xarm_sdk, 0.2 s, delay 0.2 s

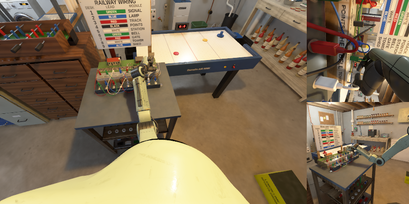R 841 159 94, 61 -62 -49, 76 64 13, 0, tips 22 41 129, 24 67 131, 8 54 75, -14 52 66. Base. Camera 101 15 668, 57 12 -81, 20 -98 0
arm.set_servo_cartesian([841.4, 158.8, 93.9, 164.6, 59.4, 116.9])
arm.set_gripper_position(2)
arm.move_thumb(21.8, 41.2, 128.6)
arm.move_index(24.4, 67.0, 131.4)
arm.move_middle(8.1, 54.3, 75.0)
arm.move_ring(-13.6, 52.3, 66.2)
base.move(0.0, 0.0, 0.0)

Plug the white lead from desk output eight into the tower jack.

arm.set_servo_cartesian([840.3, 158.6, 89.6, 164.8, 59.5, 117.1])
arm.set_gripper_position(0)
arm.move_thumb(24.1, 56.3, 121.6)
arm.move_index(27.6, 52.0, 122.4)
arm.move_middle(8.1, 54.3, 75.5)
arm.move_ring(-13.6, 52.3, 67.2)
base.move(-0.1, 0.0, 0.0)
